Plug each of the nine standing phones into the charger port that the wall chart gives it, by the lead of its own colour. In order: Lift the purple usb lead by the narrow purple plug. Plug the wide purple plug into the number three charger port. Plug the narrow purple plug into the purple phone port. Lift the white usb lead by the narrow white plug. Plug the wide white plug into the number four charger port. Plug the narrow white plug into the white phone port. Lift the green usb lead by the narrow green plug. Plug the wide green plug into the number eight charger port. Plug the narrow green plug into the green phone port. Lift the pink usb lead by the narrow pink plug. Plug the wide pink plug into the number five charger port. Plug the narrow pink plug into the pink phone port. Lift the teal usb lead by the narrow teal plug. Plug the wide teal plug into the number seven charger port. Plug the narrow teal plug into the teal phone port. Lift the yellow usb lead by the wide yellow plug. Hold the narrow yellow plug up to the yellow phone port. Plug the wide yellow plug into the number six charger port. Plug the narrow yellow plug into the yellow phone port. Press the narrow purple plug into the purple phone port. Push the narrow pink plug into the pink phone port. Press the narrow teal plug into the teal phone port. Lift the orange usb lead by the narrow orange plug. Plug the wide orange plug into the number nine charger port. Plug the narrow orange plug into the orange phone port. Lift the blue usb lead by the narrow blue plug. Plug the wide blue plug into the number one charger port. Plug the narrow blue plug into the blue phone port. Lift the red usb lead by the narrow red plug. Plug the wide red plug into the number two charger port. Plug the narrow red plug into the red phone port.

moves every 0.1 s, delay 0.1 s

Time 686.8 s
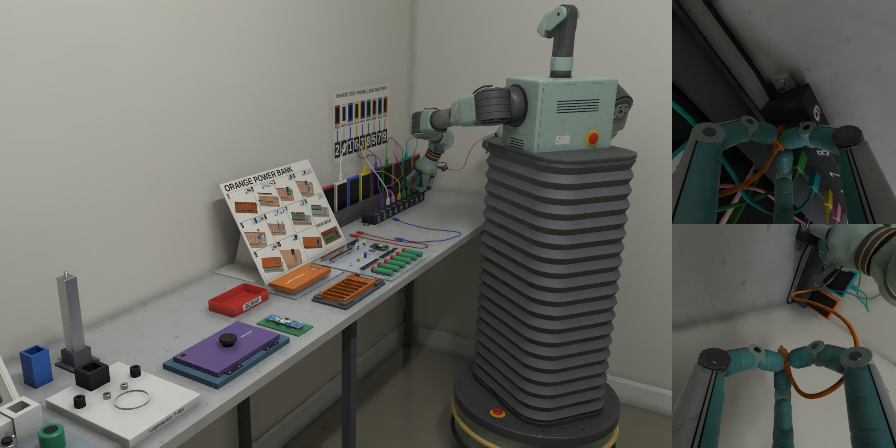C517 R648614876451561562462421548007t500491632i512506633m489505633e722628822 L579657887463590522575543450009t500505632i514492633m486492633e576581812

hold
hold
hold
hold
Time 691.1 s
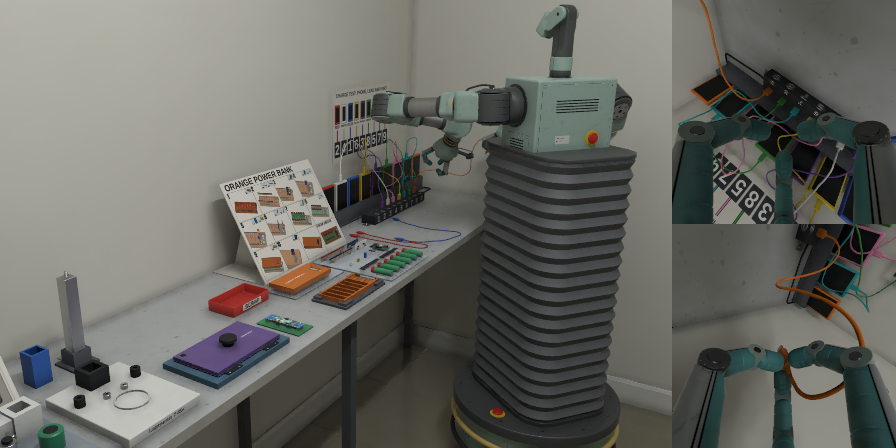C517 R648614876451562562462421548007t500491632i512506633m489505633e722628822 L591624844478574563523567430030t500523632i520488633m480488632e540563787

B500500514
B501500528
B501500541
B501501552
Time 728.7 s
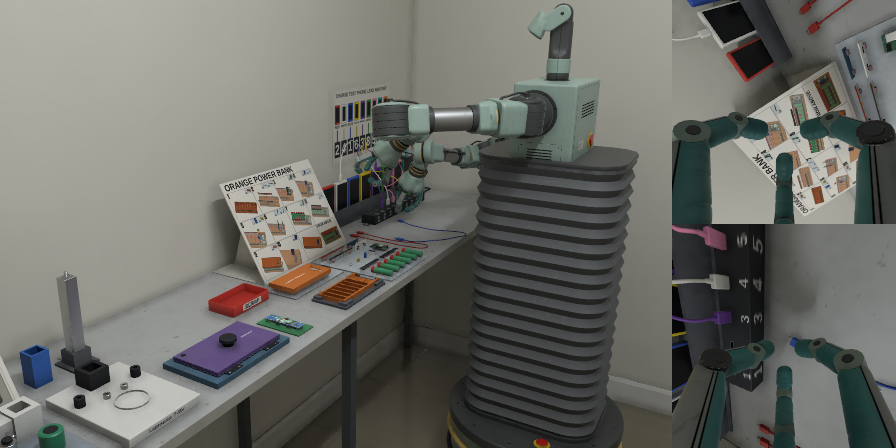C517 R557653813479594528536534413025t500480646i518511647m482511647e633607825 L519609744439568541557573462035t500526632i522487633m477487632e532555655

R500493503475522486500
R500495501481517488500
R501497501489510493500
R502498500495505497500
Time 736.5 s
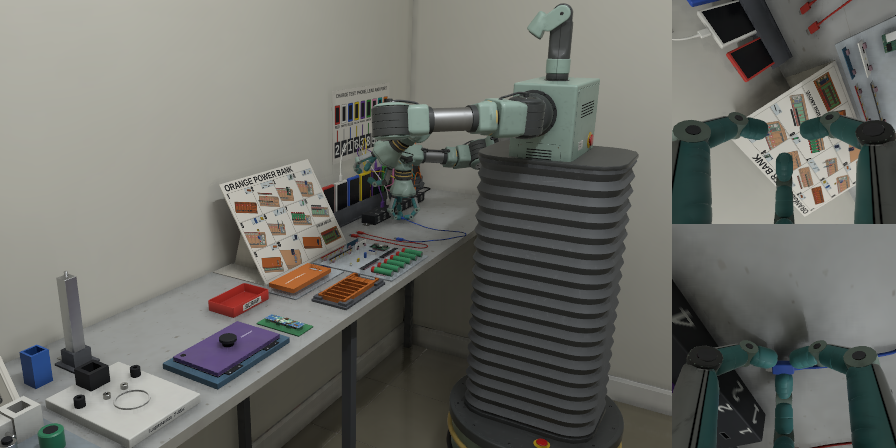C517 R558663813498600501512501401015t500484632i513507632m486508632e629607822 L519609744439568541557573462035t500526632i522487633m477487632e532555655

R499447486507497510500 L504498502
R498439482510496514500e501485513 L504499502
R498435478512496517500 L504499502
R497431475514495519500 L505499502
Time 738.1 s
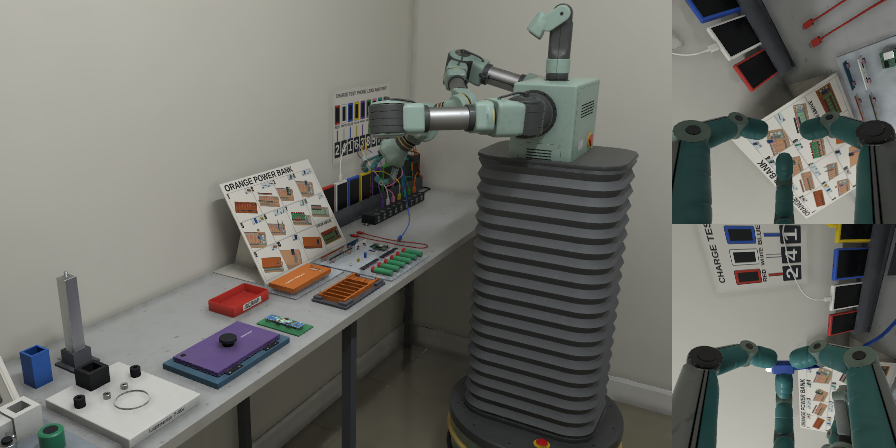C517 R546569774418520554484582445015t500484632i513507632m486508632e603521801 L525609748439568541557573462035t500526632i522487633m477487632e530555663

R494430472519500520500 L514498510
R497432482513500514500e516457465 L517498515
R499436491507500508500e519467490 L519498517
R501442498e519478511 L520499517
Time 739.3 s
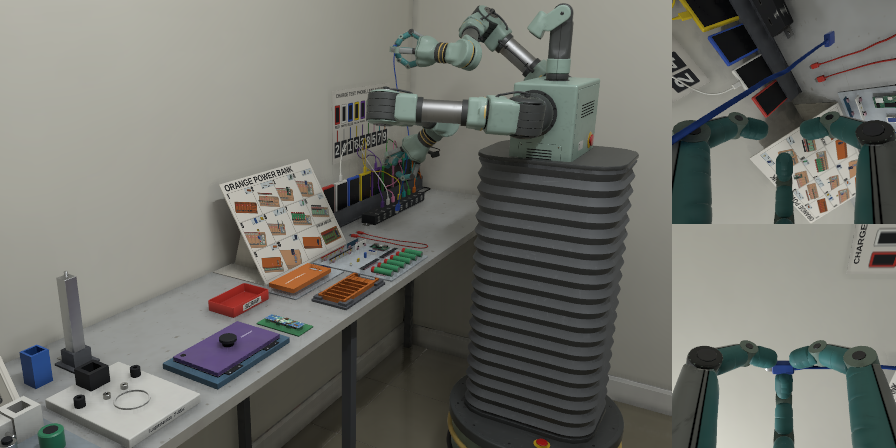C517 R542512772417494555468586461015t500484632i513507632m486508632e619497801 L545609765439568541557573462035t500526632i522487633m477487632e531551695

R502458523 L526499520
R503461525 L526499521
R503463527 L526499520
R503469524 L522499517
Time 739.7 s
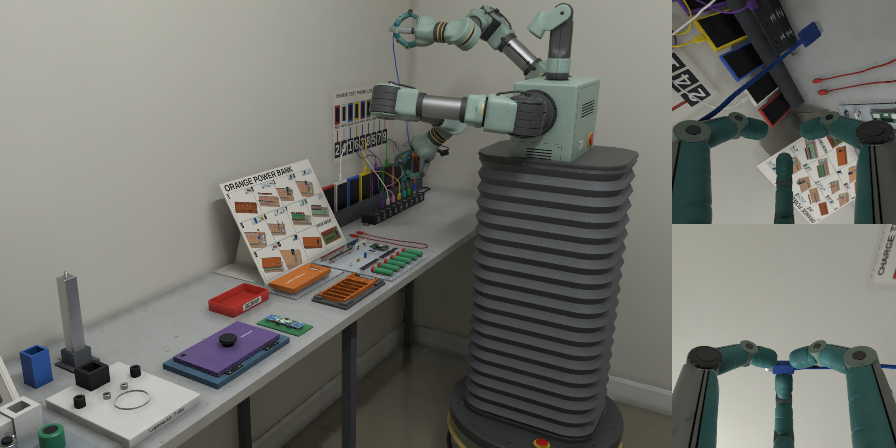C517 R543498780417494555468586461015t500484632i513507632m486508632e625497809 L554609772439568541557573462035t500526632i522487633m477487632e536548709

R503476519 L517498512
R503486511 L510498506
hold
hold
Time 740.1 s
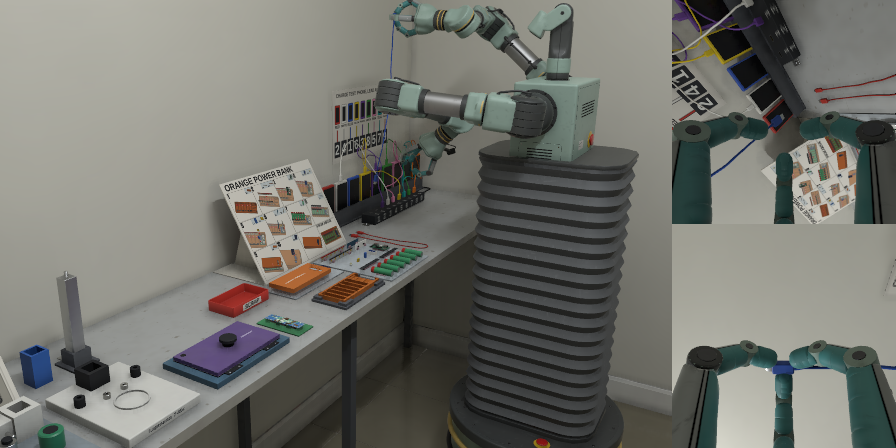C517 R543492786417493555467586461015t500484632i513507632m486508632e628497813 L558609775439568541557573462035t500526632i522487633m477487632e538546715

R501499498500500501500
Rt500509493m511492493
R501499499 L502499500
hold
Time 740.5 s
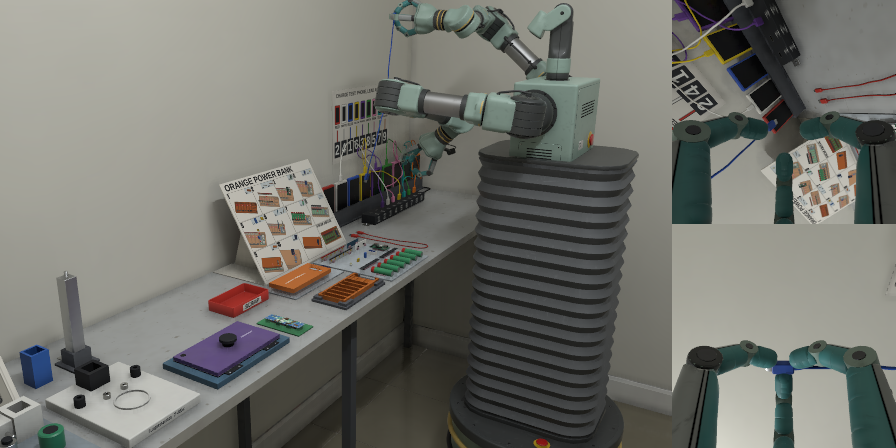C517 R543492786417493555467586461015t500484632i513507632m486508632e628497813 L558609775439568541557573462035t500526632i522487633m477487632e538547715

hold
hold
hold
hold
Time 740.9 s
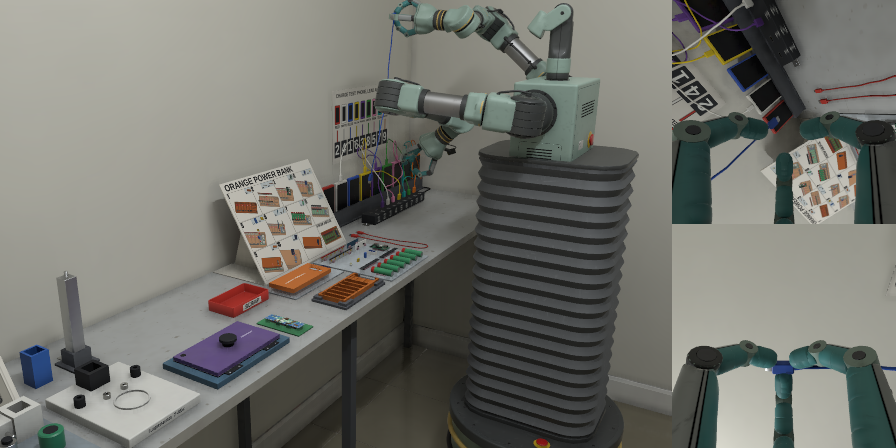C517 R543492786417493555467586461015t500484632i513507632m486508632e628497813 L558609775439568541557573462035t500526632i522487633m477487632e538547715

hold
hold
hold
hold
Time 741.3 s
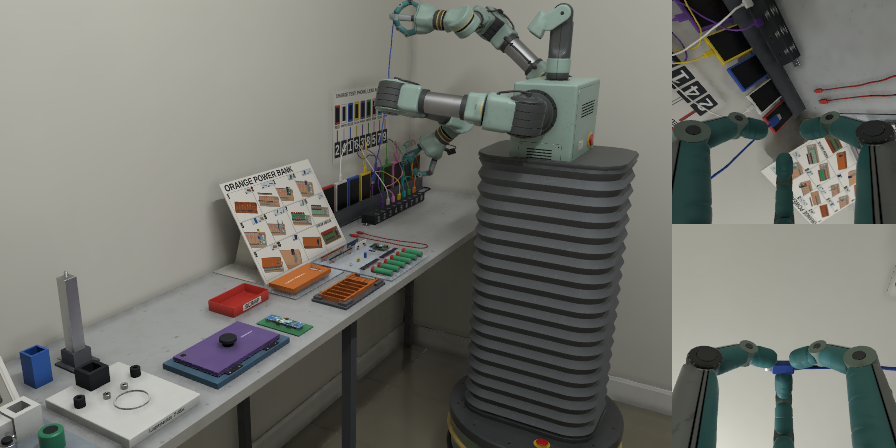C517 R543492786417493555467586461015t500484632i513507632m486508632e628497813 L558609775439568541557573462035t500526632i522487633m477487632e538547715

hold
hold
hold
hold
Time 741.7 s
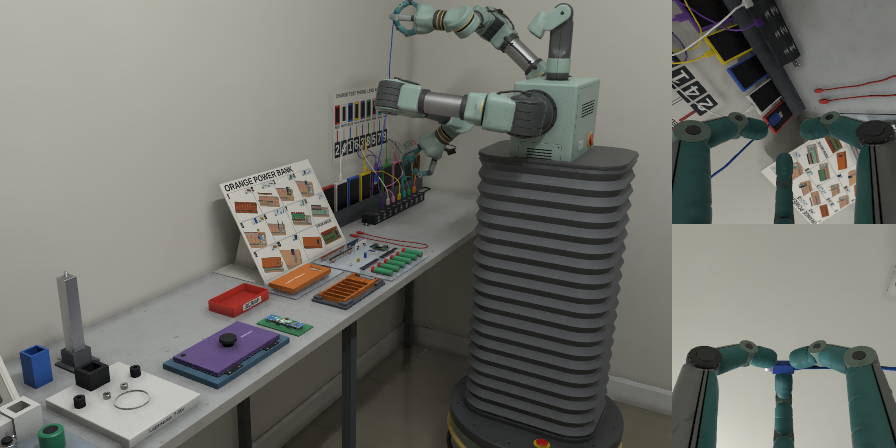C517 R543492786417493555467586461015t500484632i513507632m486508632e628497813 L558609775439568541557573462035t500526632i522487633m477487632e538547715

hold
hold
hold
hold
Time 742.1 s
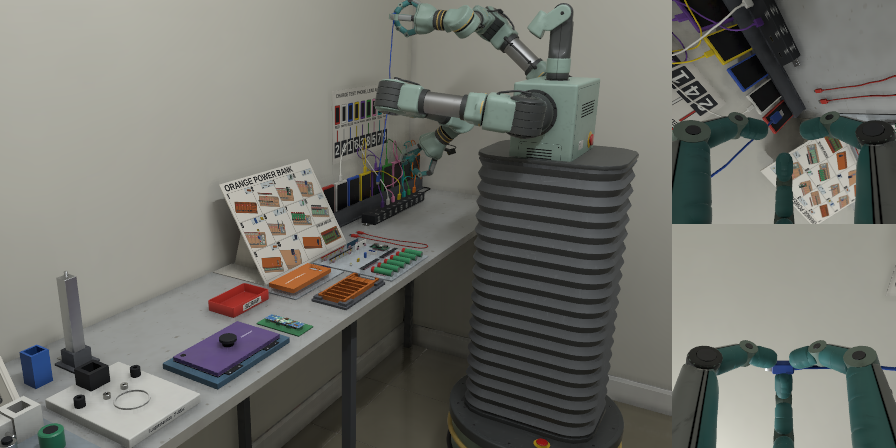C517 R543492786417493555467586461015t500484632i513507632m486508632e628497813 L558609775439568541557573462035t500526632i522487633m477487632e538547715

hold
hold
hold
hold
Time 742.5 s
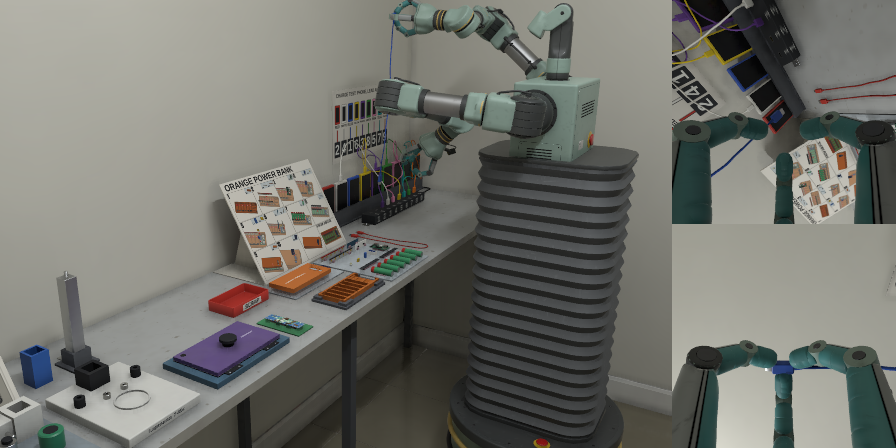C517 R543492786417493555467586461015t500484632i513507632m486508632e628497813 L558609775439568541557573462035t500526632i522487633m477487632e538547715

hold
hold
hold
hold
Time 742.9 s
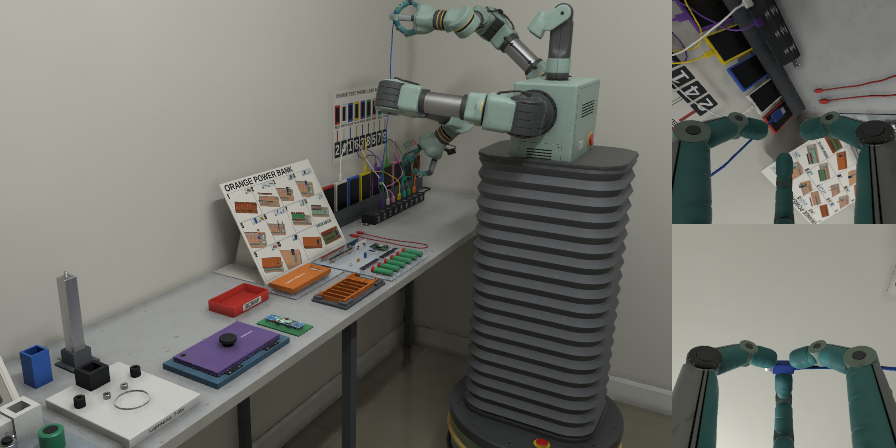C517 R543492786417493555467586461015t500484632i513507632m486508632e628497813 L558609775439568541557573462035t500526632i522487633m477487632e538547715

hold
hold
hold
hold
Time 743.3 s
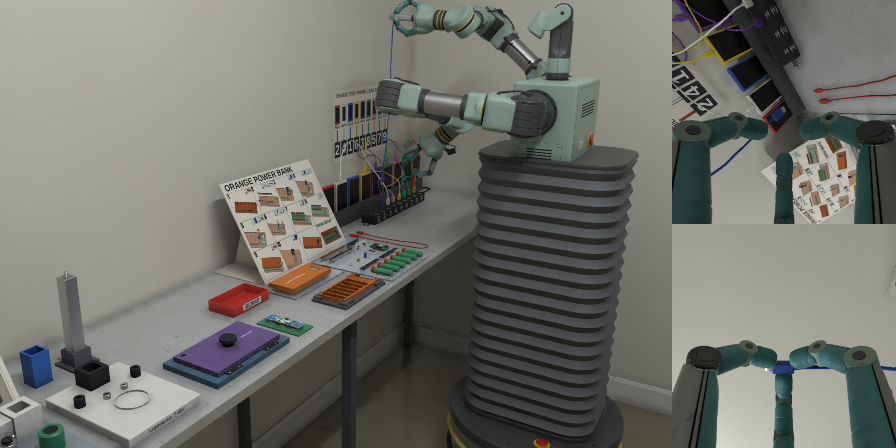C517 R543492786417493555467586461015t500484632i513507632m486508632e628497813 L558609775439568541557573462035t500526632i522487633m477487632e538547715

hold
hold
hold
Ri489492492m510492493
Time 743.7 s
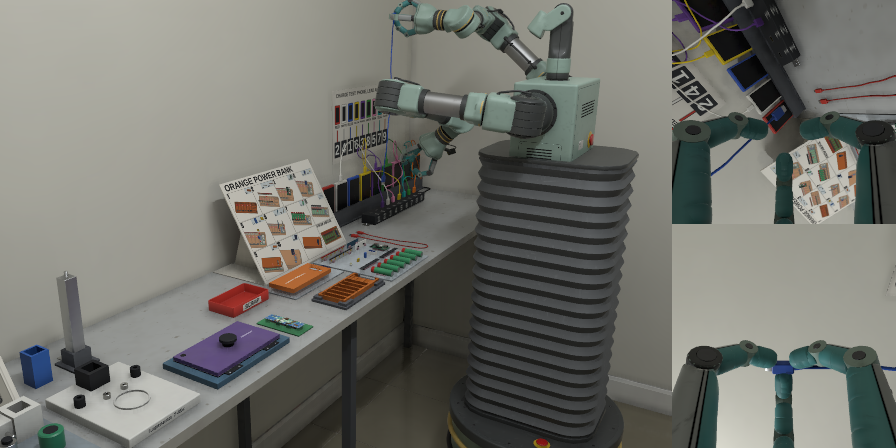C517 R543492786417493555467586461015t500484632i513507632m486508632e628497813 L558609775439568541557573462035t500526632i522487633m477487632e538547715

hold
hold
hold
hold
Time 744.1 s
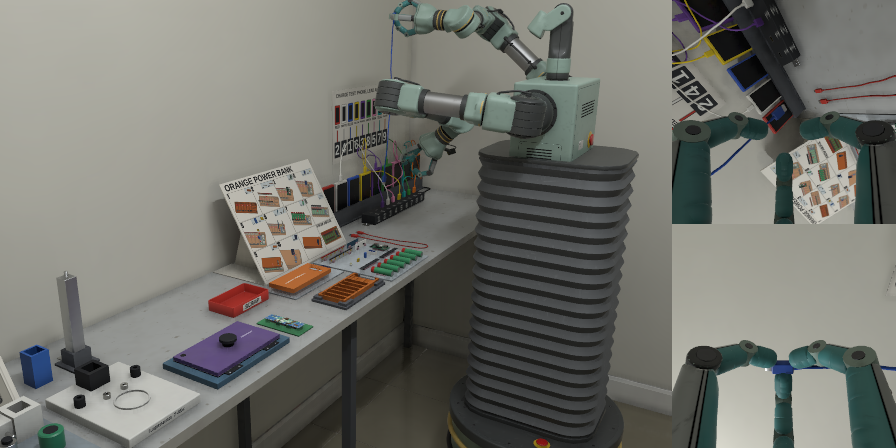C517 R543492786417493555467586461015t500483632i513507632m486507632e628497813 L558609775439568541557573462035t500526632i522487633m477487632e538547715

hold
hold
hold
hold
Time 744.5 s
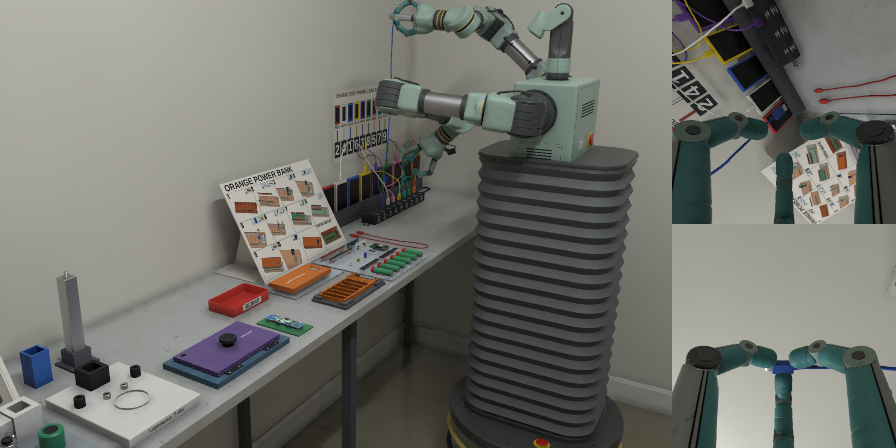C517 R543492786417493555467586461015t500483632i513507632m486507632e628497813 L558609775439568541557573462035t500526632i522487633m477487632e538547715

hold
hold
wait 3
L497502501500499501500
L493505504500499503500
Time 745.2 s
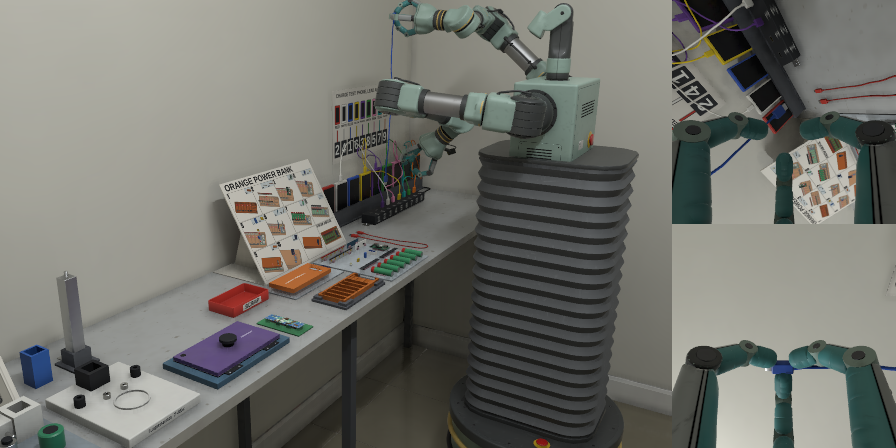C517 R543492786417493555467586461015t500483632i513507632m486507632e628497813 L558609775439568541557573462035t500526632i522487633m477487632e538547715

L487510507500498504500
L483514509500498505500
L480516510500497506500
L479517510500497506500
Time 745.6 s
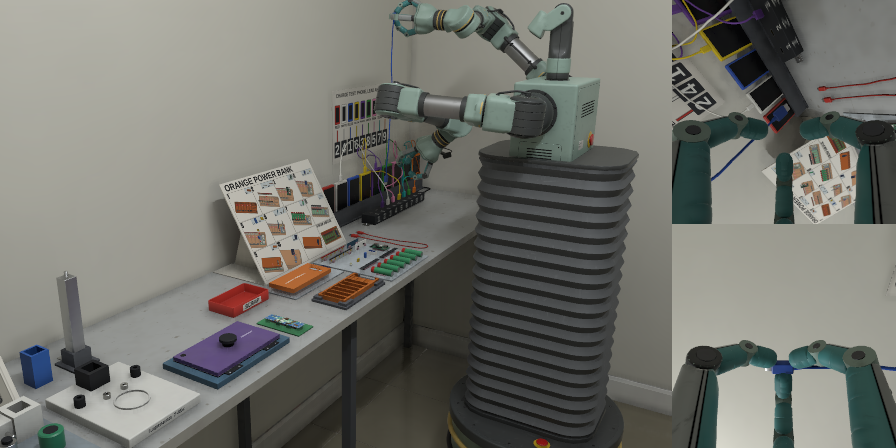C517 R543492786417493555467586461015t500483632i513507632m486507632e628497813 L553613778435565539554576463035t500526632i522487633m477487632e538552716

L480516511501498506500
L480516510501498506500
L484514508500498505500
L487510506500498504500
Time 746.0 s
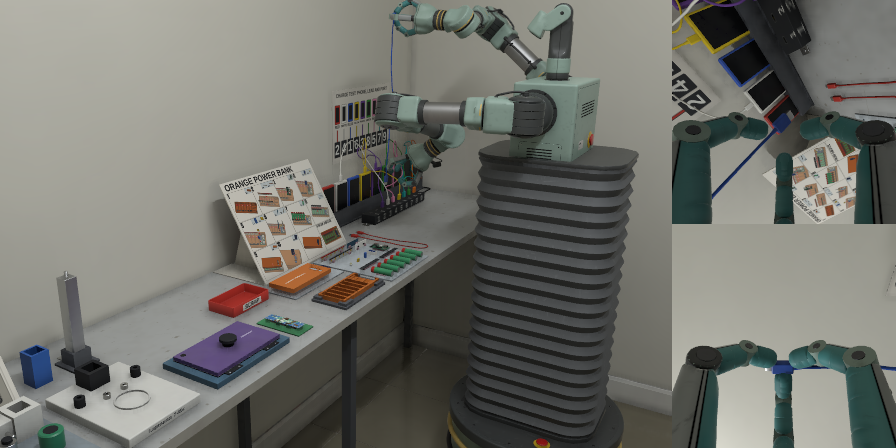C517 R543492786417493555467586461015t500483632i513507632m486507632e628497813 L545619782429560537550580466035t500526632i522487633m477487632e538559716

L493505504
hold
hold
hold
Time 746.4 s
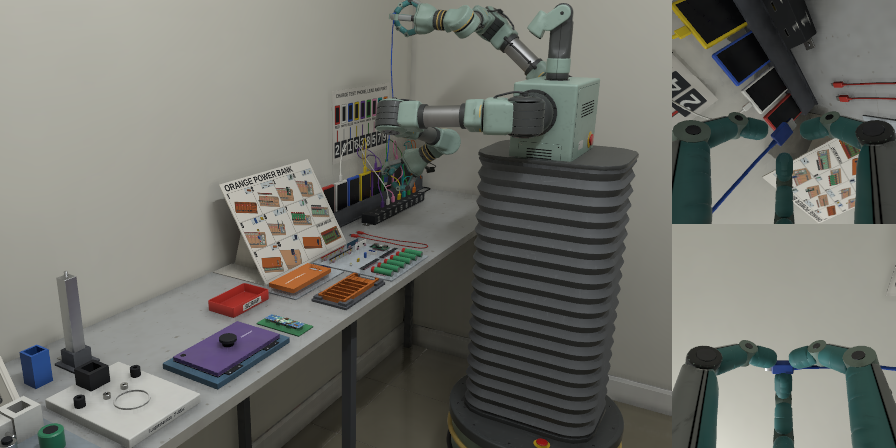C517 R543492786417493555467586461015t500483632i513507632m486507632e628497813 L542621783427559536548581466035t500526632i522487633m477487632e539561716

hold
hold
hold
hold
hold
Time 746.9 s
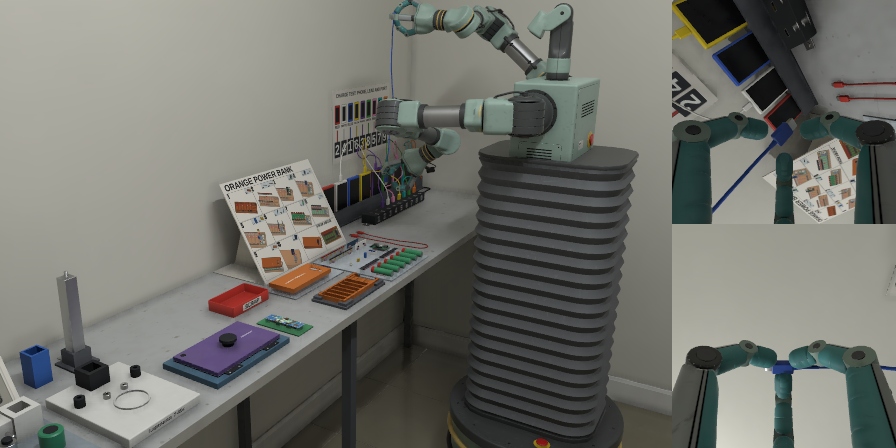C517 R543492786417493555467586461015t500483632i513507632m486507632e628497813 L542621783428559536548581466035t500526632i522487633m477487632e539561716

hold
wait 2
L497501501500502494500t500498500i498501499m501500500
L494502502500504488500t500494498i494504497m506503497
L494502502501504489500t500494500i496503500m504502500
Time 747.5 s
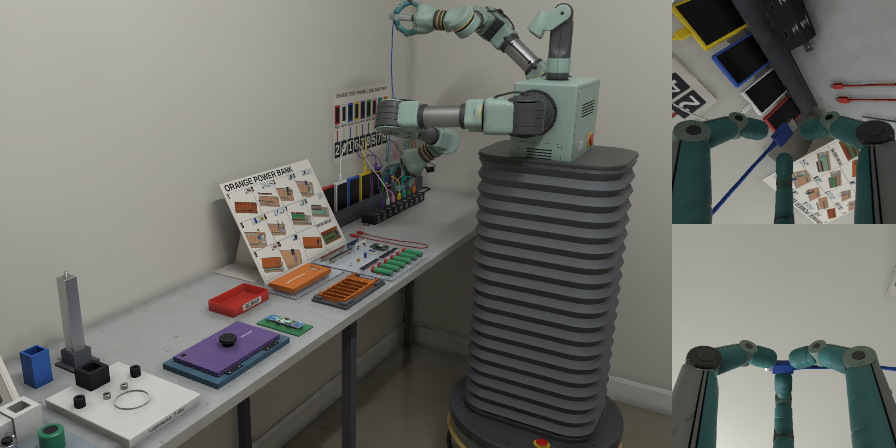C517 R543492786417493555467586461015t500483632i513507632m486507632e628497813 L541622784432563537552578465032t500524632i521488632m478488632e537561713

L497500501501503494500i496502501m504502501
Lt500498501i498501501m503501501
Lt500499499i495502498m504502498
Rt500510492i490492491m509492493 L502498500t500491495i487508491m513508491
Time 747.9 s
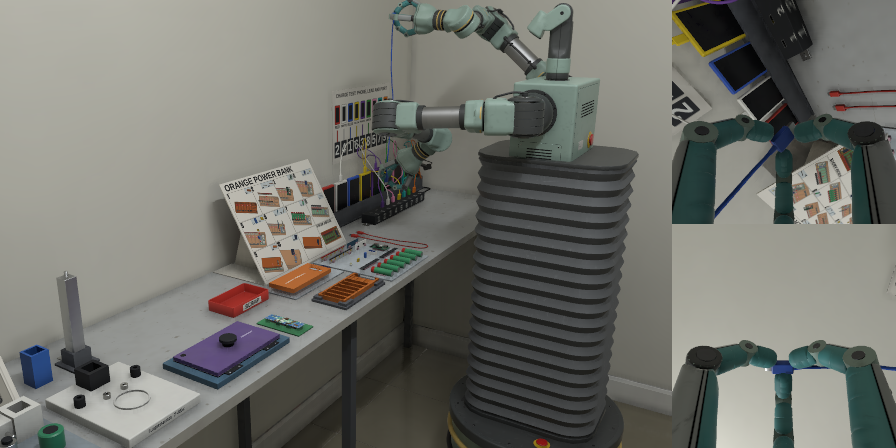C517 R543492785417493555467586461015t500483632i513507632m486507632e628497813 L540622784436566540556575464022t500519632i516491632m483490632e536561710

Lt500499499i497502499m503502499
Lt500495498i493504496m508504496
Lt500504504i503496504m498496504
Lt500503503i503495503m498496503
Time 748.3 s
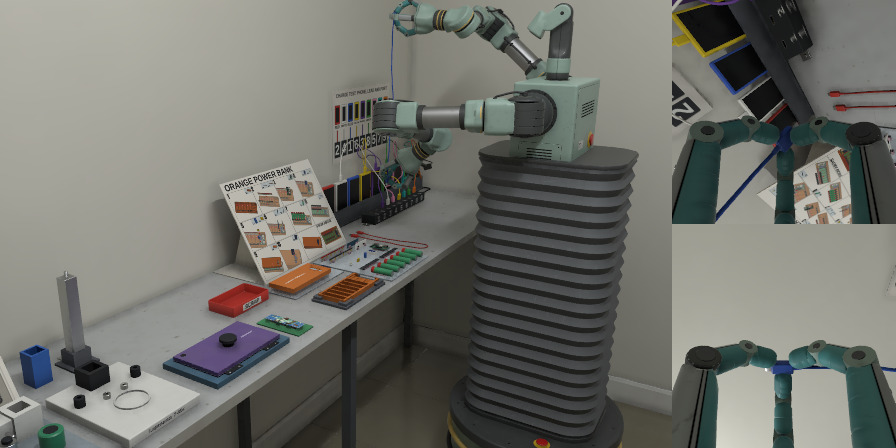C517 R543492786417493555467586461015t500483632i513507632m486507632e628497813 L540622784436566540556575464014t500515630i514494631m486493631e536561710

Li504494503m497495503
Lm498497502
Li501500500m499500500
Li499502499m500501499
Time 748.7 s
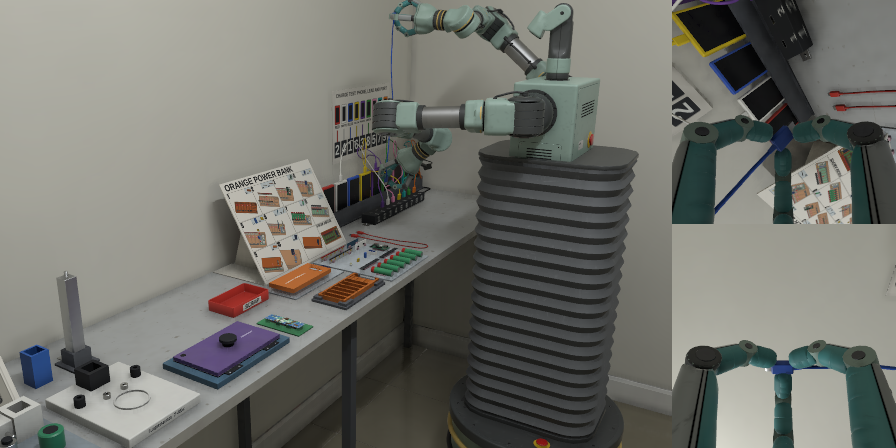C517 R543492786417493555467586461015t500483632i513507632m486507632e628497813 L540622784436566540556575464024t500519633i517489634m483489634e536561710

Lm501502499
hold
hold
hold
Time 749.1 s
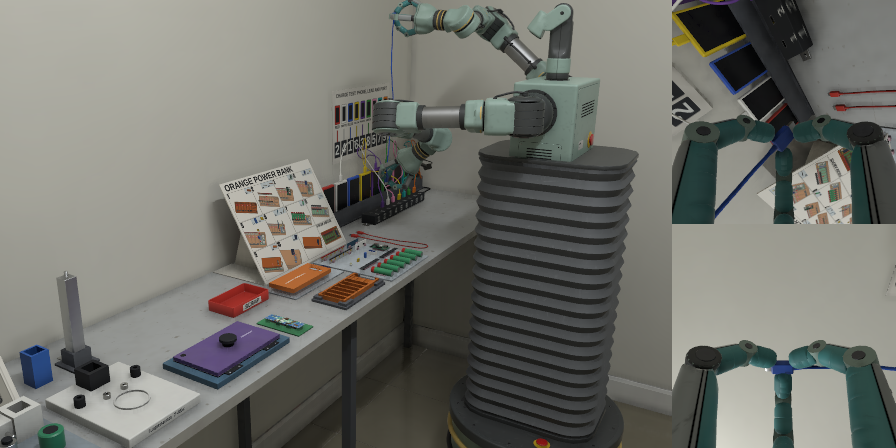C517 R543492786417493555467586461015t500483632i513507632m486507632e628497813 L540622784436566540556575464021t500519633i516491633m484491633e536561710

hold
hold
L500499500
L499499501
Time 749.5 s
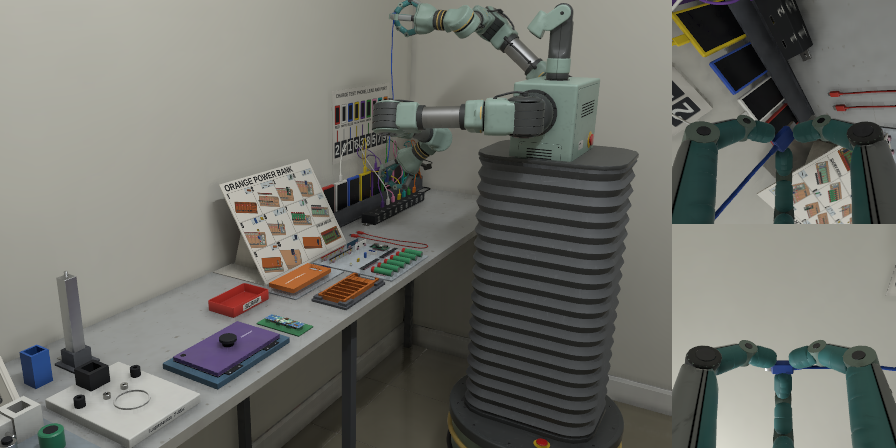C517 R543492786417493555467586461015t500483632i513507632m486507632e628497813 L540622784436566540556575464021t500519633i516491633m484491633e536561710

hold
L500498500
hold
Lt500496500i496502500m504502500
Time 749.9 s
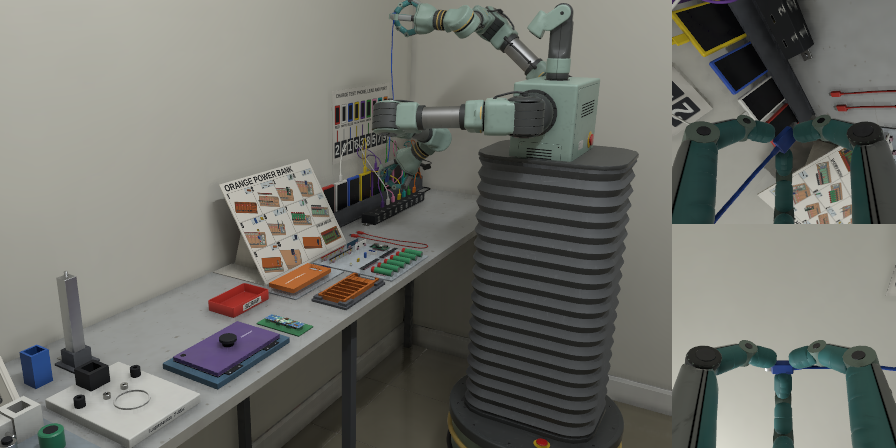C517 R543492786417493555467586461015t500483632i513507632m486507632e628497813 L539622785436566540556575464021t500519633i516491633m484491633e536561710

Lt500495500
Li496502500m505503500
Lt500497497i496503497m504503497
Rt500511492i491492492m509492494 Lt500490492i487508489m513508489
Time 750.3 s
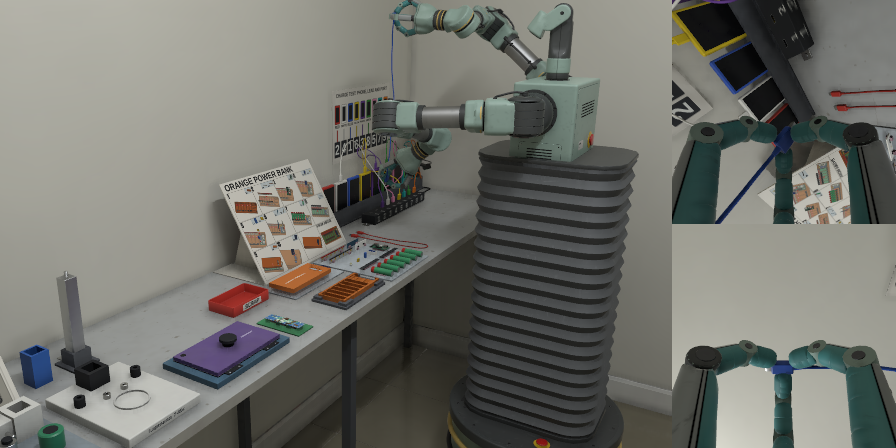C517 R543492786417493555467586461015t500483632i513507632m486507632e628497813 L540622785436566540556575464016t500516634i514492633m486492634e536561710

Lt500484486i479512481m521512480
Lt500482485i478512481m522512480
Lt500483486i481509486m519509485
Lt500486490i489509492m510507494
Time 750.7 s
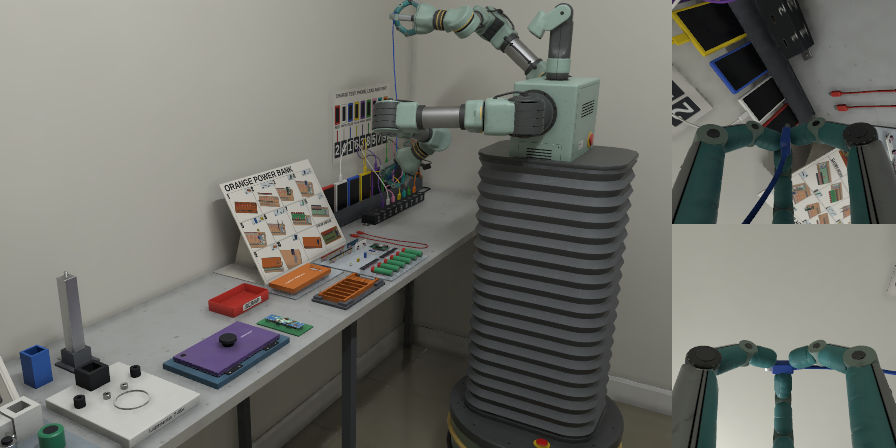C517 R543492786417493555467586461015t500483632i513506632m486507632e628497813 L539622785436566540556575464005t500514631i507494628m494495627e536561710

Lt500488492i492508494m507506497
Li492509494
Lt500488491i492509493
hold
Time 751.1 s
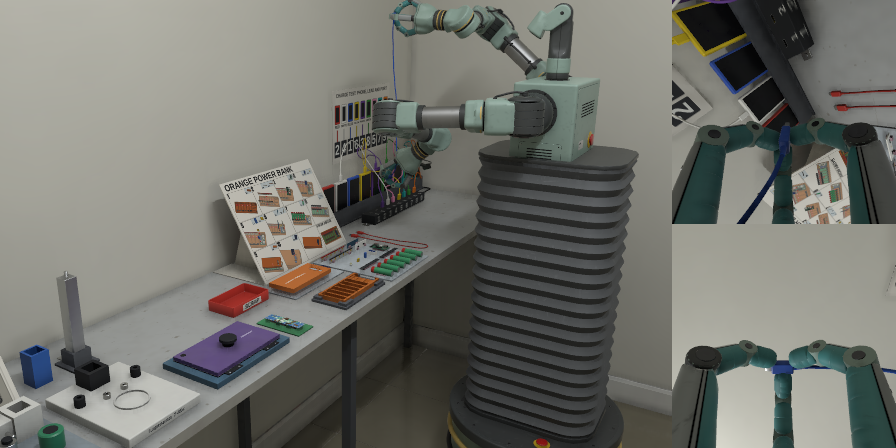C517 R543492786417493555467586461015t500483632i513506632m486507632e628497813 L539622785436566540556575464004t500514632i507494630m494495629e536561710

hold
Lt500490492i494507494m505505496
Lt500497498i498503499m502502499
Lt500501500i501500500m499500500
Lt500502500i502499500m498499500
Lt500503500i503498500m497498500
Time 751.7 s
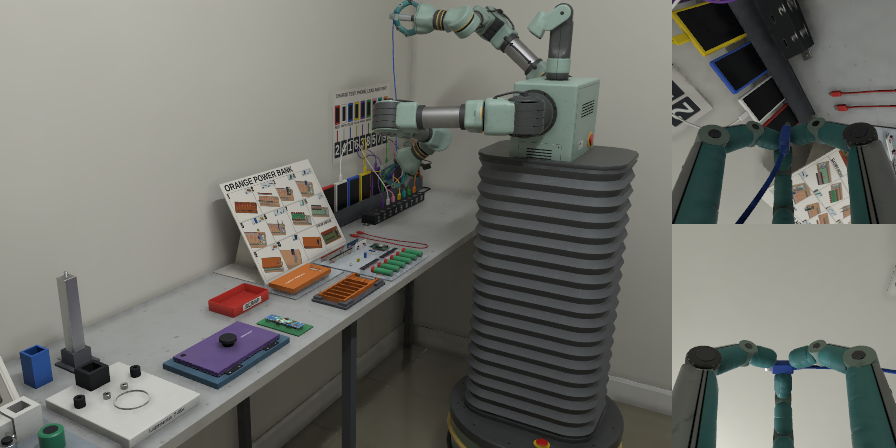C517 R543492786417493555467586461015t500483632i513506632m486507632e628497813 L539622785436566540556575464006t500515633i508494630m493495629e536561710

Lt500504500i504498500m496498500
Lt500512501i513494501m488493502
Lt500510500i512495502m488494503
Lt500506500m489495503
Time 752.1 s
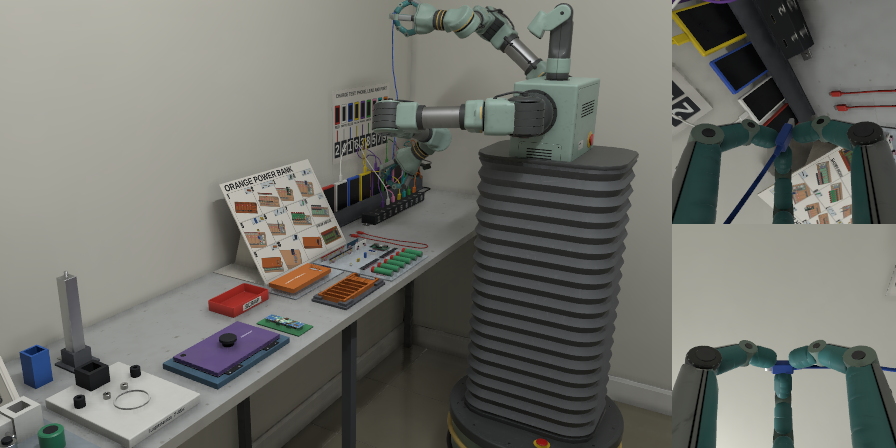C517 R543492786417493555467586461015t500483632i513506632m486507632e628497813 L539622785436566540556575464022t500523633i515490630m486491630e536561710

hold
Li502499501
hold
hold
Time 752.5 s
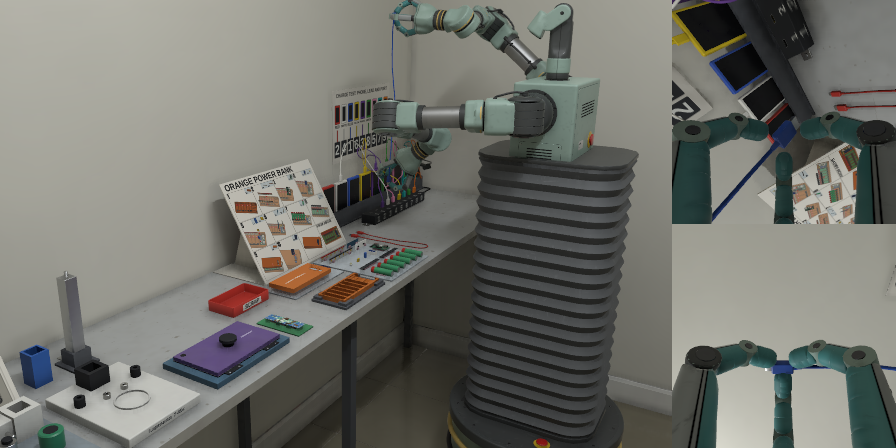C517 R543492786417493555467586461015t500483632i513506632m486507632e628497813 L540622785436566540556575464035t500526633i522487632m478488632e536561710

hold
hold
hold
hold
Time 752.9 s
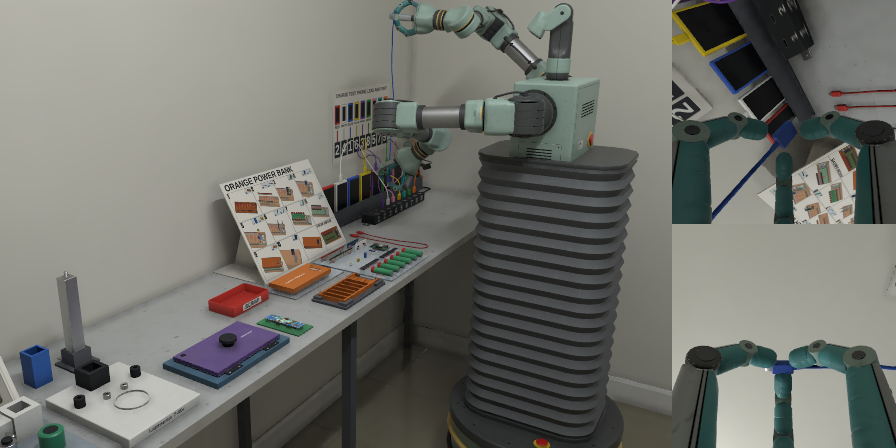C517 R543492786417493555467586461015t500483632i513506632m486507632e628497813 L540622785436566540556575464035t500526633i522487632m478488632e536561710

hold
hold
hold
hold
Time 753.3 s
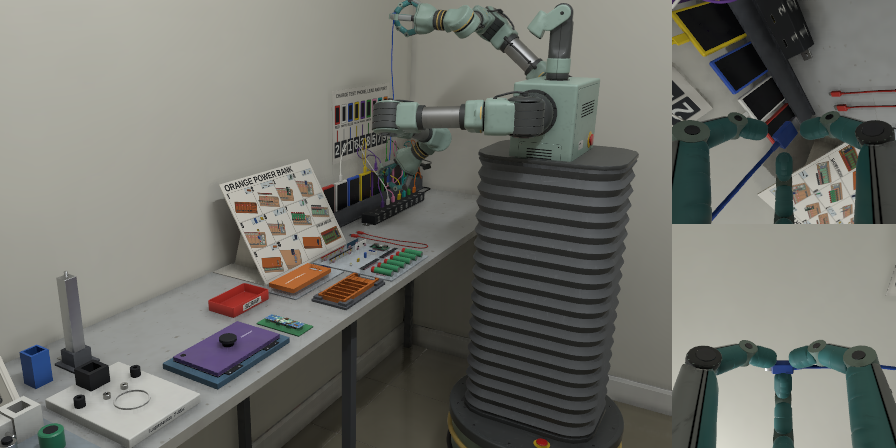C517 R543492786417493555467586461015t500483632i513506632m486507632e628497813 L540622785436566540556575464035t500526633i522487632m478488632e536561710

hold
hold
hold
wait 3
L507499500500502501500t500498500i498501501m502501501
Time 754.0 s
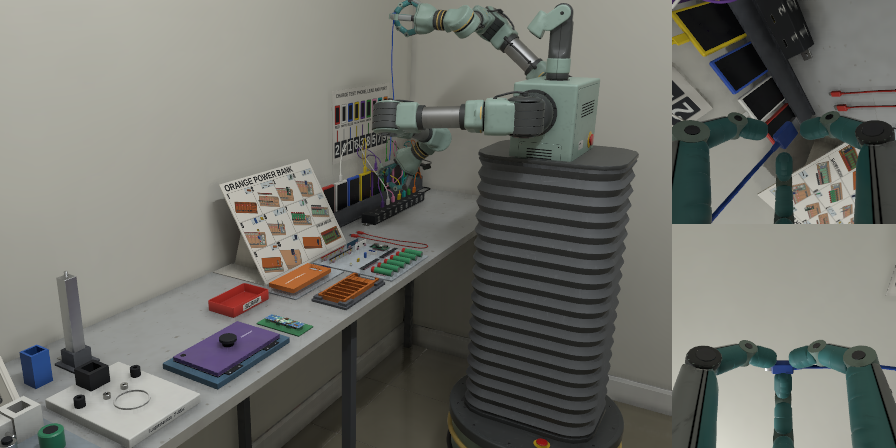C517 R543492786417493555467586461015t500483632i513506632m486507632e628497813 L540622785436566540556575464035t500526633i522487632m478488632e536561710

L511500500501503503500t500496498i496502498m504502498
L511500500t500496500i498502500m502501500
Lt500496500i496503500m504502500
L503498500t500497501i497502501
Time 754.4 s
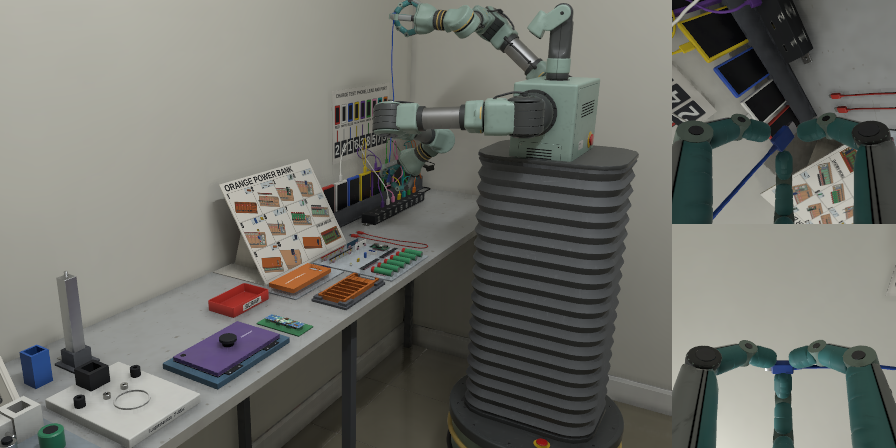C517 R543492786417493555467586461015t500483632i513506632m486507632e628497813 L542623785436564542553577463028t500522632i520489632m481489632e536562711

Lt500497500
Lt500494497i491505495m509505495
Lt500499500i499501500m501501500
Lt500496497i493504496m506504496
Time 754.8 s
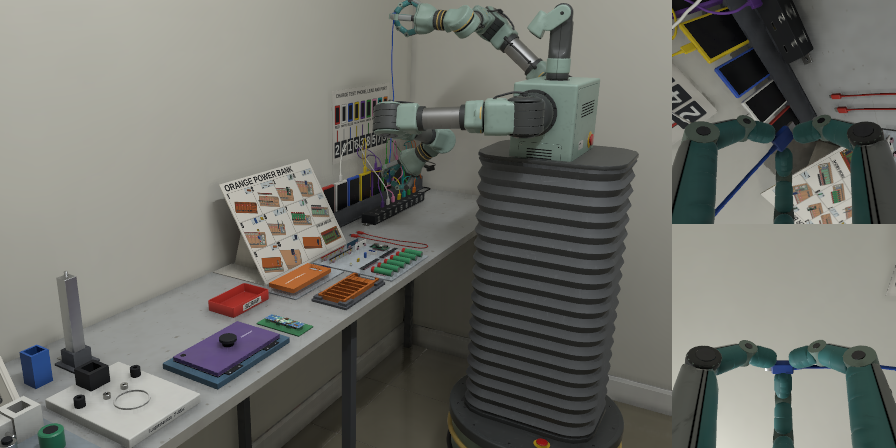C517 R543492786417493555467586461015t500483632i513506632m486507632e628497813 L542623785436564542553577463017t500517631i515492631m486492631e536562711

Lt500502502i502498502m498498502
hold
Li503497502m498497503
hold
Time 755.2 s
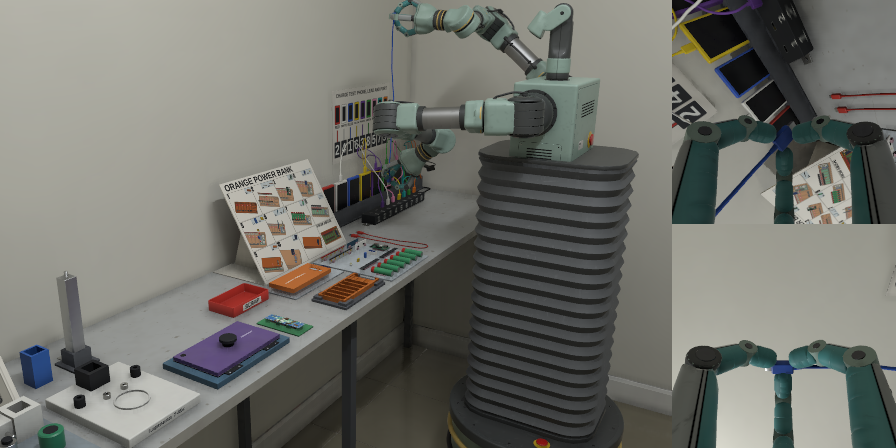C517 R543492786417493555467586461015t500483632i513506632m486507632e628497813 L542623785436564542553577463021t500518633i516491633m484491633e536562711

Li500499500m500500501
Li499500500m500500499
hold
hold
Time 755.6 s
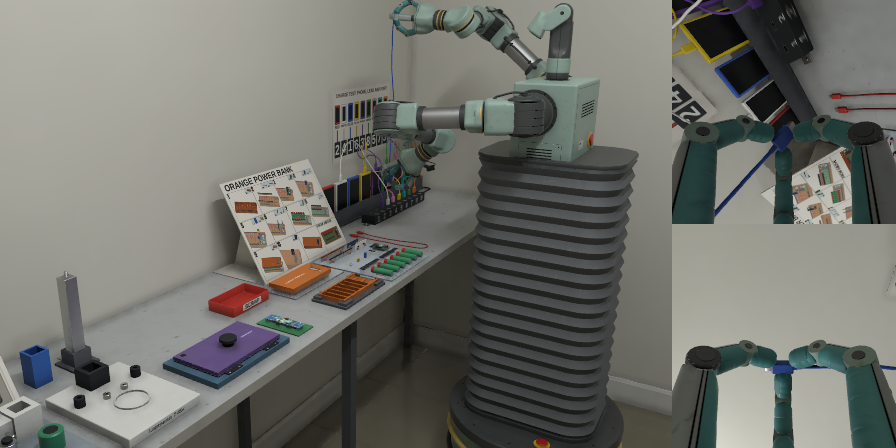C517 R543492786417493555467586461015t500483632i513506632m486507632e628497813 L542623785436564542553577463022t500519633i516490633m484490633e536562711

hold
L501499499
Ri492492493
hold
hold
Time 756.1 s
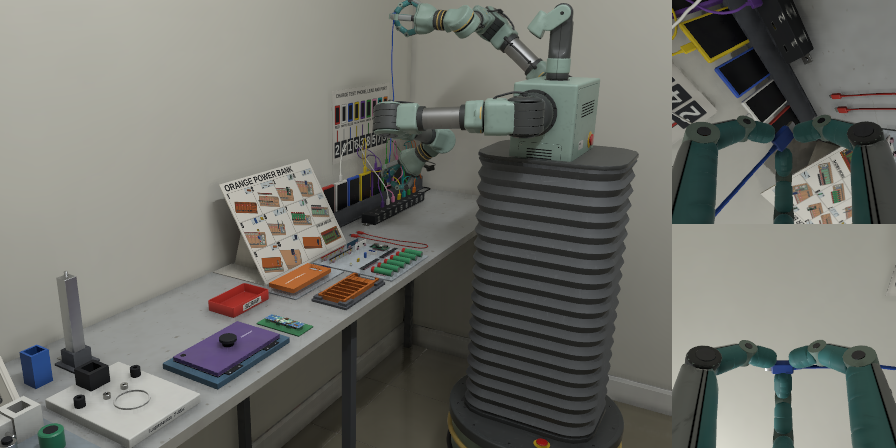C517 R543492786417493555467586461015t500483632i513506632m486507632e628497813 L542623785436564542553577464021t500519633i516490633m484490632e536562711

L500498500
L499498501
hold
hold
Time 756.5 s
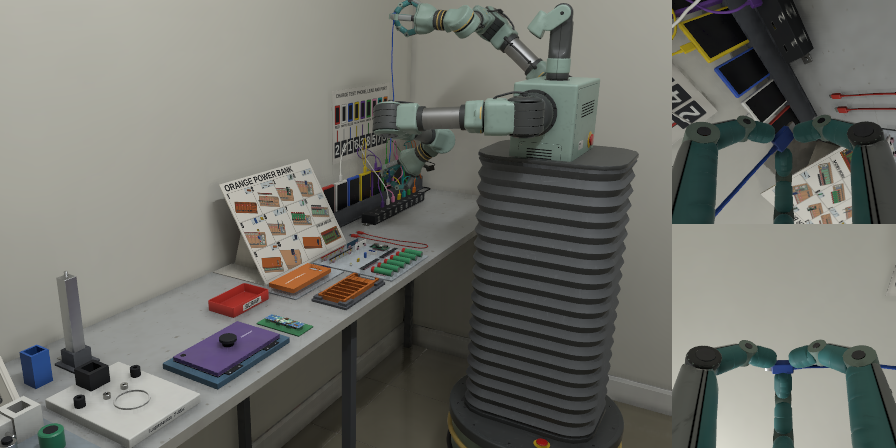C517 R543492786417493555467586461015t500483632i514506632m486507632e628497813 L542623785436564542553577463021t500519633i516490633m484490632e536562711

hold
Lt500495500i496503500m503502500
Lm504503500
Lt500495500i496503500
Lt500495500i500500499m499500500
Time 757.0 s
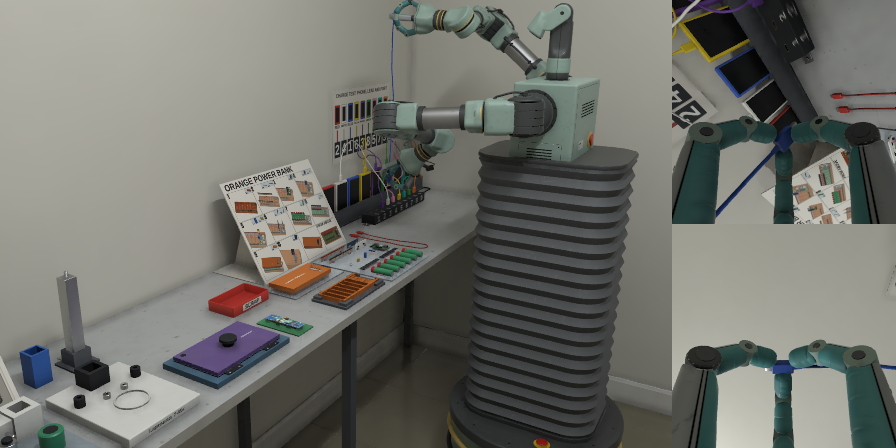C517 R543492786417493555467586461015t500483632i514506632m486507632e628497813 L542622785436564542553577464016t500515633i514492633m485492633e536562711

Lt500495499
Lt500500499i497501498m503501498
Lt500495495i488506493m512506493
Lt500489491i480511485m520511485
